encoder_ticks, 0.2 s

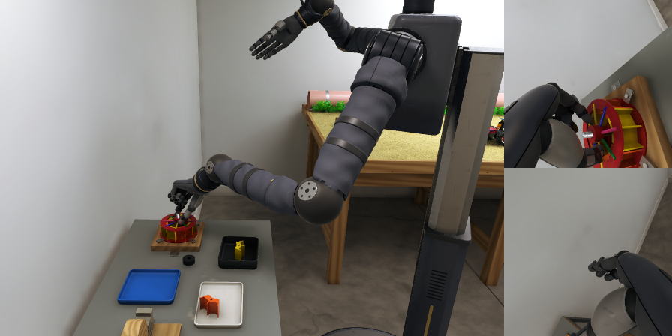R joints 86 46 -61 132 -122 89 -26, 501 -79 1359, 43 77 -47, 68 -62 -38, 96, tips 15 -12 123, 21 106 124, 4 106 125, -13 107 122, -28 104 102. L joints 13 41 -29 95 23 -43 -19, 568 305 920, 36 37 -85, -73 68 -1, 19, tips 15 -23 124, 15 -71 125, 6 -44 73, -10 -40 64, -21 -39 58. Torso joints 867. Camera -30 1127 1468, 39 -84 -37, -91 -42 2
3032,2576,1358,3556,662,3060,1747,96,15,-12,123,21,106,124,4,106,125,-13,107,122,-28,104,102,2197,2514,1713,3133,2314,1564,1828,19,15,-23,124,15,-71,125,6,-44,73,-10,-40,64,-21,-39,58,867

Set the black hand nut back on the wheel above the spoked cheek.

3032,2576,1358,3556,662,3060,1747,96,15,-12,123,21,106,124,4,106,125,-13,107,122,-28,104,102,2202,2529,1719,3164,2327,1537,1833,19,15,-23,124,15,-70,125,7,-44,73,-10,-40,66,-21,-39,59,867
